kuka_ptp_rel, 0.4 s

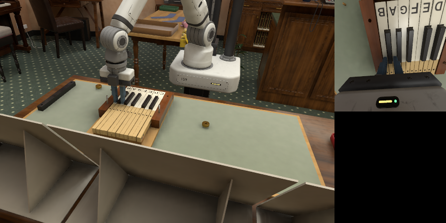R joints 25 32 105 0 43 -25, 533 -219 72, -1 0 -100, -1 100 0, 17. Torso joints 513. Base. Camera 1230 125 529, -81 -19 -55, -25 97 4

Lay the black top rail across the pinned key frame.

PTP_REL {A1 0.62, A2 -1.65, A3 -0.94, A4 -0.02, A5 2.58, A6 -0.62}
GRIP(34.1)
